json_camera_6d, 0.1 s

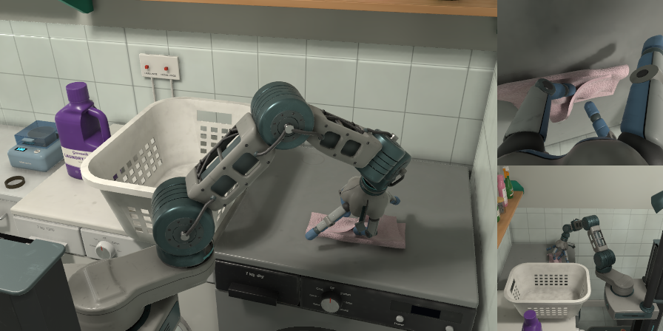R 253 134 1264, -11 57 81, -44 -76 48, 30, tips 0 -24 157, 124 0 138, 0 25 157, -124 0 138. Camera 811, -3 -86 -51
{"arm": {"position": [0.253, 0.134, 1.264], "rotation": [-0.894, 0.304, -0.329, -0.436, -0.763, 0.477], "gripper": 0.030, "thumb": [0.000, -0.024, 0.157], "index": [0.124, 0.000, 0.138], "middle": [0.000, 0.025, 0.157], "ring": [-0.124, 0.000, 0.138]}}

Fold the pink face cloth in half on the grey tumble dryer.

{"arm": {"position": [0.246, 0.140, 1.272], "rotation": [-0.884, 0.314, -0.346, -0.451, -0.768, 0.455], "gripper": 0.030, "thumb": [0.000, -0.024, 0.158], "index": [0.124, 0.000, 0.139], "middle": [0.000, 0.025, 0.157], "ring": [-0.124, 0.000, 0.138]}}
